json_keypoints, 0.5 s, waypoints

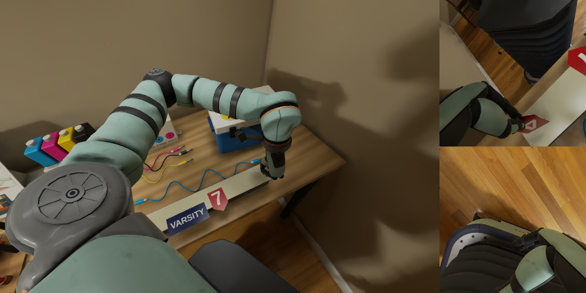R 57 -211 403, 35 82 -45, -28 -37 -89, 81, tips 13 -10 103, 18 89 104, 3 90 105. L 388 113 924, 22 38 -90, 45 78 44, 0, tips 13 -33 104, 15 -41 105, 5 -38 52. Base. Head 36 44. Camera 132 48 1347, 48 42 -77, 58 -81 -8
{"right": {"points": [14.9, -308.9, 457.7, 71.2, -192.0, 448.0, 43.3, -229.3, 358.8], "thumb": [12.6, -10.4, 103.3], "index": [17.8, 89.1, 104.3], "middle": [3.4, 89.7, 105.3]}, "left": {"points": [360.9, 67.8, 1032.0, 392.2, 121.0, 928.6, 383.2, 105.4, 919.8], "thumb": [12.7, -32.9, 104.3], "index": [15.5, -41.0, 105.0], "middle": [5.4, -37.9, 52.4]}, "base": [0.0, 0.0, 0.000], "head": [0.626, 0.769]}

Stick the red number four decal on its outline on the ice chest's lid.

{"right": {"points": [14.9, -308.7, 457.9, 71.2, -191.8, 448.1, 43.3, -229.2, 358.9], "thumb": [12.6, -10.3, 103.3], "index": [17.8, 89.0, 104.3], "middle": [3.4, 89.6, 105.3]}, "left": {"points": [364.5, 72.2, 1121.5, 396.9, 128.0, 1019.8, 388.0, 112.7, 1010.6], "thumb": [13.5, -40.5, 102.3], "index": [16.0, -33.8, 102.4], "middle": [5.4, -37.5, 53.1]}, "base": [0.0, -0.1, 0.000]}
